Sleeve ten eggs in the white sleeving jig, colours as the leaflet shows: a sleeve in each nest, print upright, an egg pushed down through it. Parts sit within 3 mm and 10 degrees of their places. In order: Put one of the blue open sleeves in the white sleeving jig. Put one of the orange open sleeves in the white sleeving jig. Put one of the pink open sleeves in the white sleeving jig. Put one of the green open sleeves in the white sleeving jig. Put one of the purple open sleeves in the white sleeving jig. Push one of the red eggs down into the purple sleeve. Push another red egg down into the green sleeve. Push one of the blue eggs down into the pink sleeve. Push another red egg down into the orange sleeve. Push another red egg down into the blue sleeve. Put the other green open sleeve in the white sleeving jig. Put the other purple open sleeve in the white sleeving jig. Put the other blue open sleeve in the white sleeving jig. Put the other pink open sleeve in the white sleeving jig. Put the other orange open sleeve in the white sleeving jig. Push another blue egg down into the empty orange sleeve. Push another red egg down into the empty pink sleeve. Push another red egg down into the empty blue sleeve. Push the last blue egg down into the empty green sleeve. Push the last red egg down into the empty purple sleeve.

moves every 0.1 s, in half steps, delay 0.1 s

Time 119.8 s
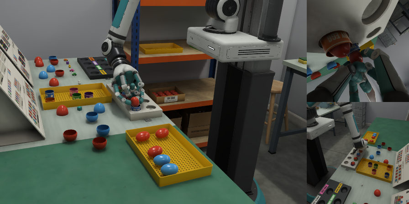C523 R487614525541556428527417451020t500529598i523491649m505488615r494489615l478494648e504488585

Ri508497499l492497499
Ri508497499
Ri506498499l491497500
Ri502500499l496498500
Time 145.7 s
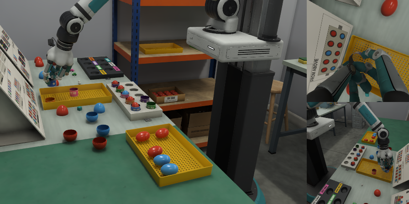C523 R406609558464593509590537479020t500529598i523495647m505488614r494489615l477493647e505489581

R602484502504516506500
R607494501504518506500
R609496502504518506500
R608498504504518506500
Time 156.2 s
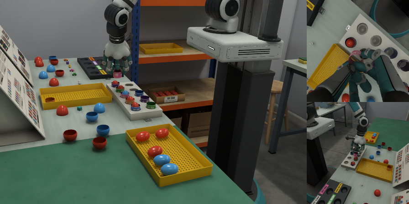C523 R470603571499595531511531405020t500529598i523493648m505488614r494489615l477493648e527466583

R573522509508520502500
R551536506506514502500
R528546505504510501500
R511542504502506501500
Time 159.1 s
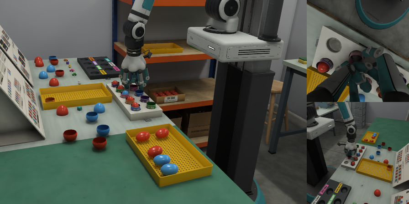C523 R484620574501599512495512401020t500529598i529491647m505488614r494489615l471491647e525467585

Ri502499500l498499500
Ri500499500
Rl501500500
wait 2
R501480503
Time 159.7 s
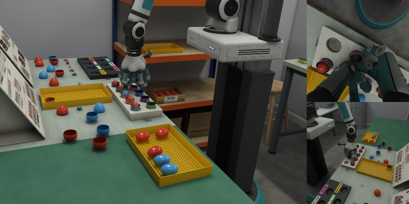C523 R484620574501599512495512401020t500529598i532490647m505488614r494489615l468490647e525467585

R497462501
R477456493498492499500
R453460483497484497500
R428472470497476497500
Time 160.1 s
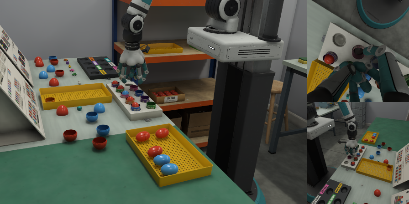C523 R480613573501599511499511401020t500529598i532490647m505488614r494489615l469490647e528464587

R411486465497470497500
R405494463495466496500
R405498463492464498500
R409500464494462500500
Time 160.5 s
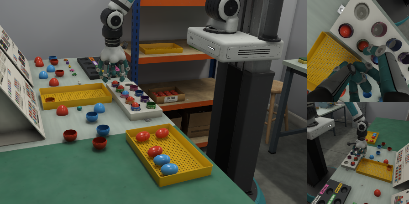C523 R461610564502600509522508403020t500529598i532490647m505488614r494489615l469490647e522469585

R412502465494462500500
R413502463494464498500
R411502465494464498500
R409504464494464500500
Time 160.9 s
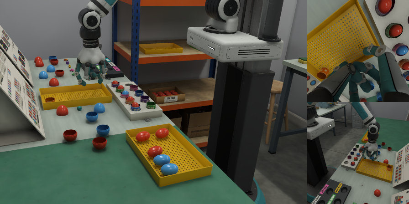C523 R441611556502600505549504413020t500529598i532490647m505488614r494489615l469490647e512479582

R407506463493464502500
R412508465495468503500
R420512468496472501500
R437516475496478501500
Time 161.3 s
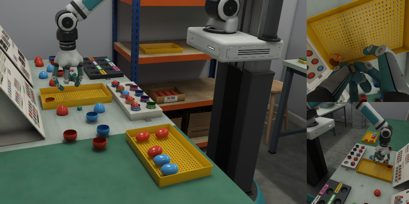C523 R421613548501600502569500428020t500529598i532490647m505488614r494489615l469490647e503494579

R455518483497486503500
R477510493497494503500
R494502498
hold
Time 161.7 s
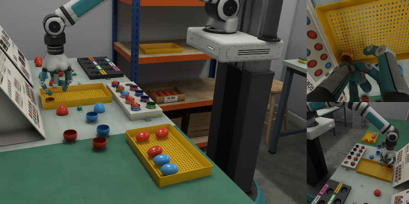C523 R413616544501600500576499435020t500529598i532490647m505488614r494489615l469490647e497506577

R501498503500500500500
hold
hold
R503508503
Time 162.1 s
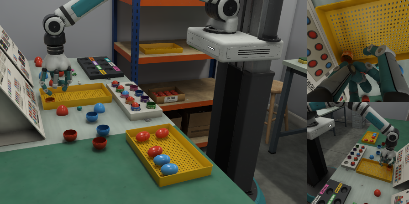C523 R413616544501600500576499435020t500529598i532490647m505488614r494489615l469490647e497506577

R503516505499500502500
R503520505
R501518503
R502516501
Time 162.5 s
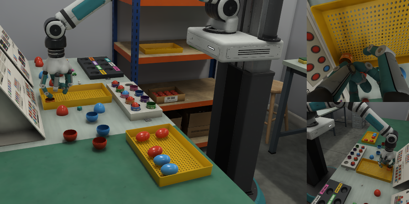C523 R413620544500600500576500435020t500529598i532490647m505488614r494489615l469490647e497507577

R502510501
R501506503
hold
R506500508
